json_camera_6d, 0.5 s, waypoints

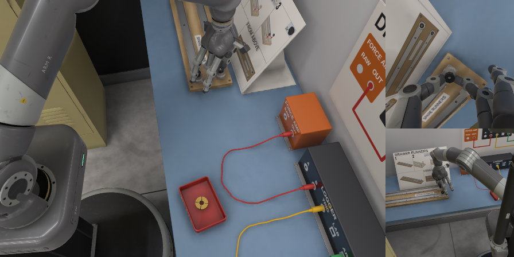R 90 -207 1012, 3 52 85, -71 61 -35, 16, tips 0 -21 174, 30 96 176, 0 18 177, -30 95 176. Camera 820, -5 -51 -86
{"arm": {"position": [0.090, -0.207, 1.012], "rotation": [0.701, 0.595, -0.394, -0.713, 0.611, -0.345], "gripper": 0.016, "thumb": [0.000, -0.021, 0.174], "index": [0.030, 0.096, 0.176], "middle": [0.000, 0.018, 0.177], "ring": [-0.030, 0.095, 0.176]}}

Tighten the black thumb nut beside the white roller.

{"arm": {"position": [0.093, -0.205, 1.009], "rotation": [0.699, 0.595, -0.396, -0.714, 0.616, -0.334], "gripper": 0.022, "thumb": [0.000, -0.025, 0.175], "index": [0.030, 0.096, 0.176], "middle": [0.000, 0.022, 0.177], "ring": [-0.030, 0.095, 0.176]}}
